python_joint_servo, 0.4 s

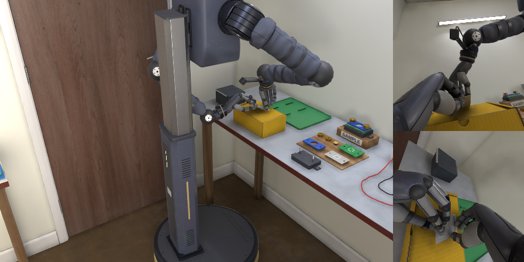R joints 52 24 -106 111 13 -57 47, 348 30 102, 13 -13 -98, 48 87 -5, 12, tips 15 33 125, 21 61 125, 4 61 125, -13 61 122, -27 63 109. L joints -33 4 -27 79 10 63 2, 287 37 114, 86 -42 -30, -41 -21 -89, 0, tips 15 -39 124, 21 -49 125, 4 -52 125, -13 -54 121, -27 -50 109. Torso joints 881. Base. Camera -636 -1386 911, 35 80 -48, 91 -42 -4
right.servo_j([0.912, 0.415, -1.858, 1.933, 0.220, -0.994, 0.812])
right.gripper.move(0.012)
right.move_thumb(0.015, 0.033, 0.125)
right.move_index(0.021, 0.061, 0.125)
right.move_middle(0.004, 0.061, 0.125)
right.move_ring(-0.013, 0.061, 0.122)
right.move_little(-0.027, 0.063, 0.109)
left.servo_j([-0.570, 0.077, -0.478, 1.373, 0.172, 1.093, 0.039])
left.gripper.move(0.000)
left.move_thumb(0.015, -0.039, 0.124)
left.move_index(0.021, -0.049, 0.125)
left.move_middle(0.004, -0.052, 0.125)
left.move_ring(-0.013, -0.054, 0.121)
left.move_little(-0.027, -0.050, 0.109)
torso.move(0.881)
base.move(0.000, 0.000, 0.000)

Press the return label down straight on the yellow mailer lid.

right.servo_j([0.900, 0.406, -1.880, 1.894, 0.192, -0.962, 0.833])
right.gripper.move(0.013)
right.move_index(0.021, 0.061, 0.126)
right.move_middle(0.004, 0.060, 0.125)
right.move_little(-0.027, 0.063, 0.110)
left.servo_j([-0.571, 0.078, -0.477, 1.377, 0.172, 1.089, 0.039])
left.move_thumb(0.016, -0.046, 0.122)
left.move_index(0.020, -0.043, 0.123)
left.move_middle(0.004, -0.050, 0.124)
